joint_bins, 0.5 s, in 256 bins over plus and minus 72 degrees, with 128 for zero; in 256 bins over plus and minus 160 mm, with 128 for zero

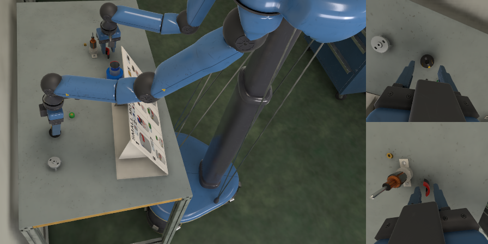R joints 6 6 85 -4 -88 59, 483 -277 47, 4 -8 -100, -91 -42 0, 34. L joints -7 31 51 -3 -76 31, 629 164 63, 11 4 -99, 39 -92 0, 62. Torso joints 842. Base. Camera 328 896 1198, -13 -57 -81, -99 0 16

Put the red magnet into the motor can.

128 128 128 128 128 128 0 128 128 128 128 128 128 168 128 128 128 128
